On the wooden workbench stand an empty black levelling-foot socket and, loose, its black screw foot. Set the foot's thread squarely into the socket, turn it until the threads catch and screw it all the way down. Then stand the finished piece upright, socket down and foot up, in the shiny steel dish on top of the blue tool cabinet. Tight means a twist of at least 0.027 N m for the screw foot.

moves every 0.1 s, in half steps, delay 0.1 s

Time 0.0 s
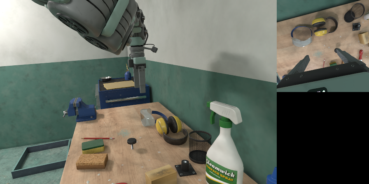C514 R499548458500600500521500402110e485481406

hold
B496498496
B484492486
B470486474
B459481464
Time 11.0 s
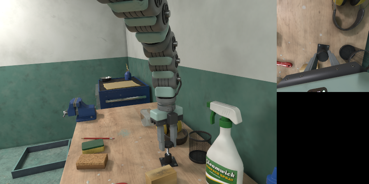C514 R522592400500600500590500543040e507481363

R500506500
R502506501
R502506501
R500500500
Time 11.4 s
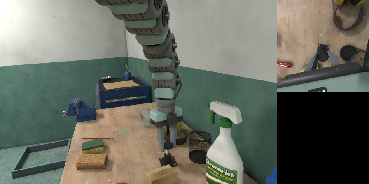C514 R522593400499600500590501543040e507482363

hold
hold
hold
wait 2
R502502501500544500500
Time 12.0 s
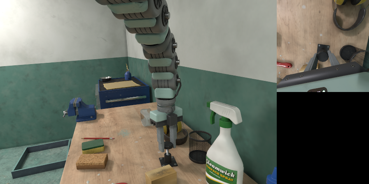C514 R522593400500600500590500543040e507481363

R502504501500588500500
R500504500500610500500
R498506499498614499500
R498506499498616499500
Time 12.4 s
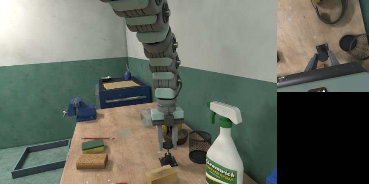C514 R522593401499600500600501494040e507480365

R498506499498616499500
R498506499500616500500e499494514
R497506498500616500500e499502502
R497506498500616500500e498504499
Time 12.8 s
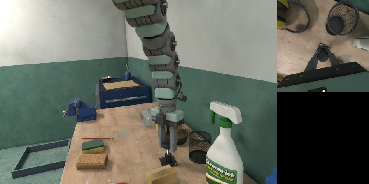C514 R523593401500600500563500422040e507476370

R497506500500616500500e498504499
R497506500500618500500e499504502
R497506500500618500500e499506504
R497506500500616500500e500504497
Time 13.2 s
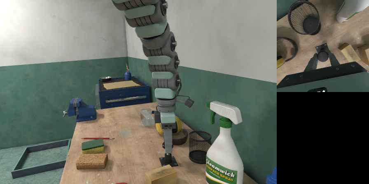C514 R523593401500600500484500401040e507476370

R497506500500616500500e500506497
R497506500500616500500e499500502
R497506500500616500500e499504504
R497506500500616500500
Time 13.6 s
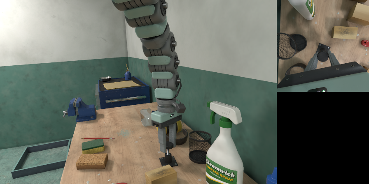C514 R523594401500600500416500446040e506476370

R497506500500610500510e499494512
R497506500500570500500
R497506498500528500500
hold
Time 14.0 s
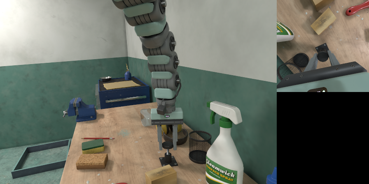C514 R522594401500600500401500514040e506475372

hold
hold
R501498498500492500500
R501498498500454500500
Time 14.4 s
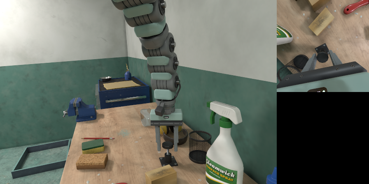C514 R522594401500600500401500516050e506475373

R500498500500412500500e503518467
R502496501500390500500
R502496501502386501500
R500498500500386503500
